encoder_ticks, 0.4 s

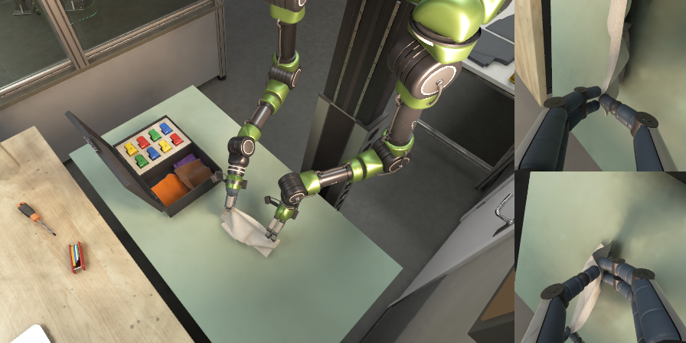R joints -19 -17 100 35 -26 133, 454 -59 954, 35 16 -92, -70 -61 -37, 0, tips 0 -9 144, 12 6 146, -12 7 146. L joints -23 -16 106 1 -91 36, 414 131 954, 61 14 -78, -76 -16 -63, 0, tips 0 7 144, 12 -7 145, -12 -7 145. Torso joints 841. Base. Camera 801 423 2084, -39 -39 -83, -74 68 3
1833,1849,3190,2445,1753,3562,0,0,-9,144,12,6,146,-12,7,146,1782,1862,3254,2055,1016,2454,0,0,7,144,12,-7,145,-12,-7,145,841,0,0,2048

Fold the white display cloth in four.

1825,1809,3164,2637,1805,3372,0,0,-8,144,12,6,145,-12,6,146,1746,1805,3245,2038,1106,2483,1,0,7,144,12,-7,145,-12,-6,145,841,0,0,2048
